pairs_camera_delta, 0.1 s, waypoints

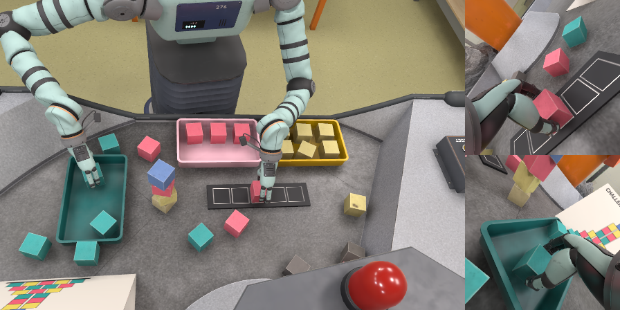R -406 56 1082, -13 52 84, 44 79 -42, 48, tips 13 9 105, 18 69 106, 4 69 105. L 86 106 1122, -12 53 84, -10 -85 53, 47, tips 13 -9 105, 17 -69 106, 3 -69 106. Base. Camera 1031, 13 -53 -84

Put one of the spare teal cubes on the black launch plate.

R: position x=+0 y=+0 z=+0 rotation rx=+0.0 ry=+0.1 rz=-0.7 grip=-3 thumb thumb_x=-1 thumb_y=+4 thumb_z=+0 index index_x=+0 index_y=-2 index_z=-1 middle middle_x=+0 middle_y=-2 middle_z=-1 | L: position x=+0 y=+0 z=+1 rotation rx=+0.6 ry=-0.2 rz=+0.7 grip=+2 thumb thumb_x=+0 thumb_y=+1 thumb_z=+0 index index_x=+0 index_y=-2 index_z=+0 middle middle_x=+0 middle_y=-1 middle_z=+0 | base forward=+0 left=+0 turn_left=+0.1
